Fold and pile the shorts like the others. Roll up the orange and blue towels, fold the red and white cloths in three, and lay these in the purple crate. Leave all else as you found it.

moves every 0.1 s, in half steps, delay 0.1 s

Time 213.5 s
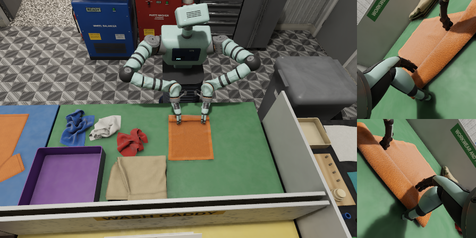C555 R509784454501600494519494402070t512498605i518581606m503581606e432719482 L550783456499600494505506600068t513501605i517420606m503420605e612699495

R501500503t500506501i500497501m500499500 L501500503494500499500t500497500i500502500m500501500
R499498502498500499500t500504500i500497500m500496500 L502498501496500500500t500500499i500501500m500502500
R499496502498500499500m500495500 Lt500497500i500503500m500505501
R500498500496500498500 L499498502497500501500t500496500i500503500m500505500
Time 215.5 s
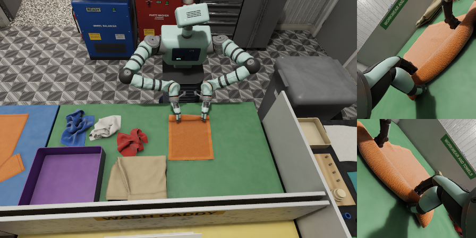C555 R509784453504598481518480404023t513521604i518555605m504558605e431723483 L550784456498598480505520598025t513481604i517444605m504442605e614704495

Rt499500500 Lt500497500i500503500m500503500
Rm500499500 Lt499501501i500500501
Rt500499500m500498500 Lt499502501
Rt500499501 Lm500502500
Li500501500
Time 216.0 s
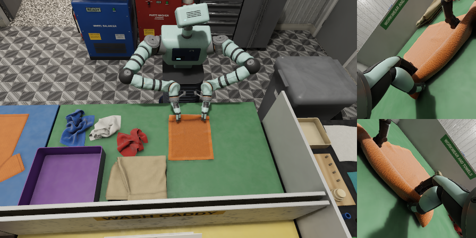C555 R509784453504598480518480404022t513520604i518553605m504556605e431723483 L550784456498598479505521598019t513477604i517446605m504445605e614704495

Ri500501500 L499496502503500499500
R500494500508500502500i500502500m500501500 L501494498510500498500t500501500i500499500m500499500
R501492498514500502500i500504500m500502500 L500492496516500499500t500502501i500496501m500497501
R502490496518500504500i500504500m500503500 L500492496518500500500i500495501m500496501
R501490494520500505500t500501500i500502500m500501500 L500490496518500500500t500500501i500497500
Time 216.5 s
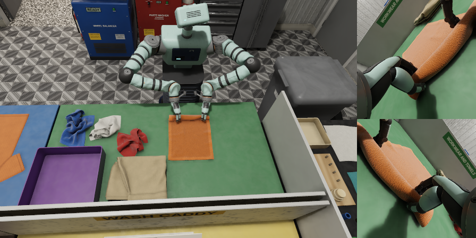C555 R509784453503599486519486403023t513520604i518555605m503557605e432722483 L550783455499599486506514599021t513478604i518445605m504445605e613702495

R500492496521500503500 L500490496521500499500m500499500
R500492496522500504500t500501500i500501500m500501500 L500490496523500498500i500501500m500501500
R501492494524500505500t500506499i500498500m500499500 L500492496525500499500i500501500e481476498
R501492494526500506500t500510498i500495499m500498500 L501494494527500499500t500499500
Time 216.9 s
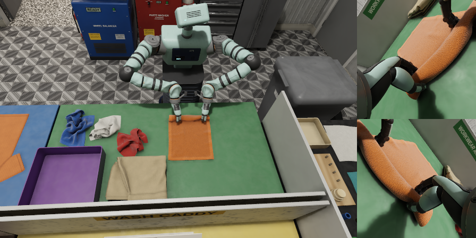C555 R509783452500600500519500402025t513521605i518558605m503558605e433718482 L550782454500600500506500600024t513479605i518443605m504443606e612697495

R501492494526500506500t500511497i500493498m500497499 L499492493528500498500
R501492494529500505500m500497499 L499492493528500498500
R501494494529500505500t500504499i500497500 L500494496529500498500
R501494494529500505500t500501500i500499500 L500494496529500498500
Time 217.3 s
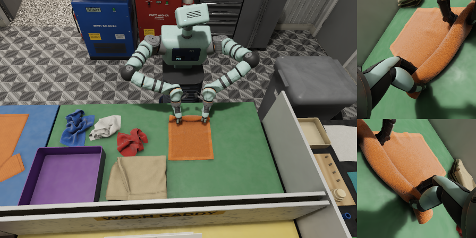C555 R509781450495597523518523404011t513531602i518552604m503556604e436715481 L550781453501597523505477597022t513478605i518443605m504444606e608693495

R503494495531500506500t500500501m500499500 L499494493529500498500
R501494494529500505500t500499501i500500501 L499496493529500498500
R501494494524500505500t500498501i500501501m500500501 L501496494525500499500
R502496492520500505500 L501496494522500499500
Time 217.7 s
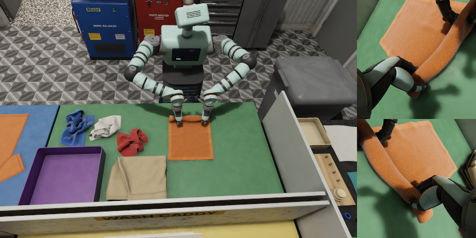C555 R510781449492589544517545412011t513529603i518552604m504555604e441714479 L550781452502590545505455589022t513478605i518443605m504444606e604695492

R502498492520500505500t500498500i500501500 L499496493521500499500
R500496491519500502500t500495500i500503500m500501500 L500496491519500498500
R500496491519500502500t500494500 L499496493519500498500
R501498494516500503500t500496501m500501500 L501498494516500499500
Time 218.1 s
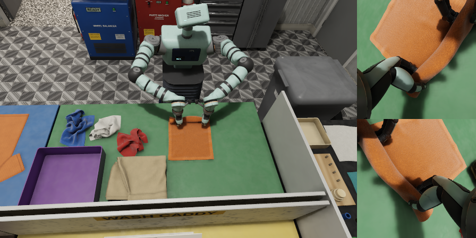C555 R510780447489581558515559421015t513527604i518554605m503555605e447715478 L550780450503581558505441581022t513478605i518443605m504444606e601699490

L499498497509500500500
R499496502502500501500 L499496502
Ri500501500
hold
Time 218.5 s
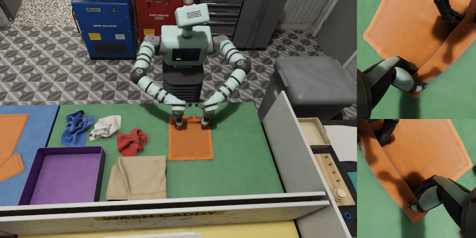C555 R510780446488576564515565425021t513522605i518556605m503556605e450716477 L550780449503576565504435576022t513478605i518443605m504444606e598702489

hold
hold
R500500504496500500500t500502499 L500500504496500500500t500498500i500502500m500502500
R500500509492500498500t500506499i500498500m500499500 L500502509491500500500t500496500i500503500m500503500
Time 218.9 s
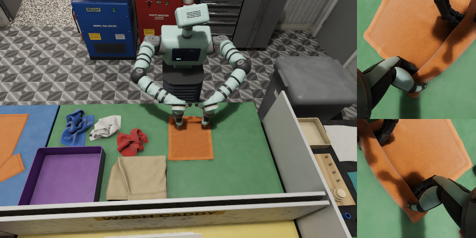C555 R510780447488576563515565425021t513522605i518557605m503556605e450716477 L550780449503576564504435576022t513478605i518443605m504444606e598702489

R499500513488500497500t501510498i499495499m500498499 L501500512489500499500t500495499m500502500
R499502513487500499500t501510497i499494498m500497499 L501500512488500501500t500491498i500505499m500503499
R499500513t501508498i500495499m500497499 L499498513493500501500t500489497i500507498m500504499
R499498513 L499498513t500492498
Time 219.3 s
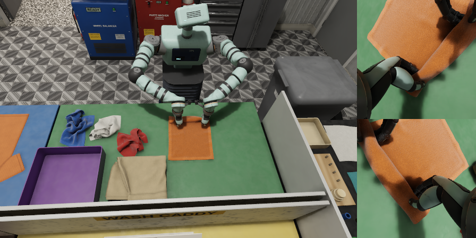C555 R510781448489581558515559420010t513531603i517552604m503554604e447716478 L550781451503581559505441581014t513473604i517447605m504446605e601700490

R499496513m500498500 L500498513t500497499i500502499m500502499
R500496513t500503499i500498499m500498500 L499496515t499502500i500499500m500499500
R499496515 L499496515t499505501i500498501
R498496514t500501500i500499500 L499496515t499505501
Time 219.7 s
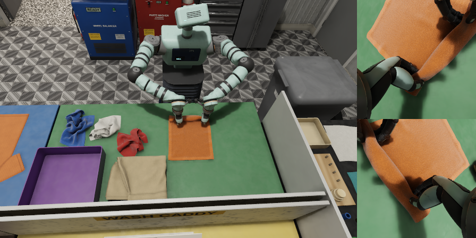C555 R510781451489581557515558420004t514534602i518551604m503552604e446715478 L550781454503581558505442581010t514471604i518448605m503448605e602699491

R498498514t499499501i500500501 L498496514t499504501
R500498513t499498501 L498498514
R499498515t499497501m500501501 L500498513
R499496515t499495501i500501500 L500496513
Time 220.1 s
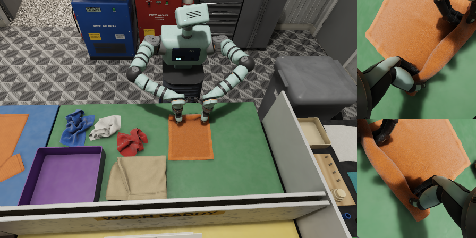C555 R509781454489581557515558420006t513532603i518551605m503551604e444715479 L550781456503581558505442581015t513475605i518447606m503447605e603698491

R499496515t499494501i500502501m500502501 L499496515
R499496513t500495501 L498496514t500499500
R499496513 L499498513
R499498513 L500498513
